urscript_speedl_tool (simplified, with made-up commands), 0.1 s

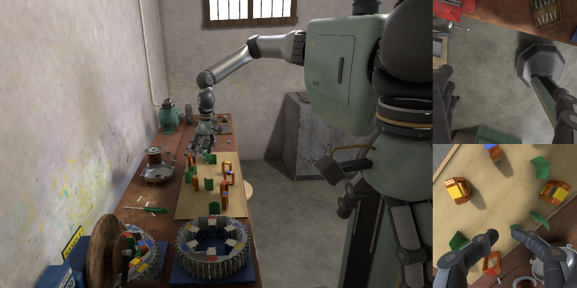R -66 509 1161, -5 100 -5, -66 -7 -75, 16, tips 0 -17 145, 23 102 129, 0 16 147, -23 102 129. L 187 249 268, 0 100 0, -16 0 99, 126, tips 0 76 145, 23 -74 147, 0 -74 147, -23 -74 147. Base. Camera 649, -2 38 93, 100 4 0

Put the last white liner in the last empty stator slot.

right: speedl(in_tool([-0.202, -0.137, -0.010, -0.09, -0.03, 0.15]), a=5)
right: rq_move(224)
right: set_thumb([0.000, 0.000, 0.000])
right: set_index([0.000, 0.000, 0.000])
right: set_middle([0.000, 0.000, 0.000])
right: set_ring([0.000, 0.000, 0.000])
left: speedl(in_tool([0.000, 0.000, 0.000, 0.00, 0.00, 0.00]), a=5)
left: rq_move(0)
left: set_thumb([0.000, 0.000, 0.000])
left: set_index([0.000, 0.000, 0.000])
left: set_middle([0.000, 0.000, 0.000])
left: set_ring([0.000, 0.000, 0.000])
set_base([0.000, 0.000, 0.00])
